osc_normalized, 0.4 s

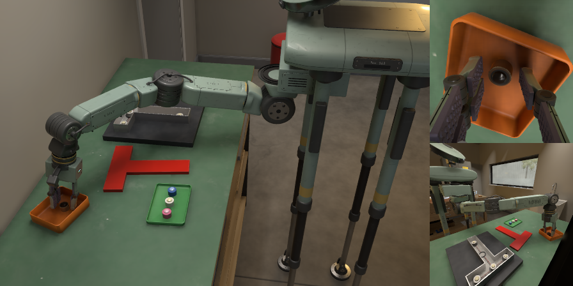R 802 424 34, 16 13 -98, -99 -1 -17, 40. Base. Camera 217 1263 943, 13 -78 -61, -99 -16 -1

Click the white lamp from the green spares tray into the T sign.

[-0.124, -0.020, 0.226, -0.009, 0.014, -0.001, 0.34, 0.000, 0.000, 0.000]
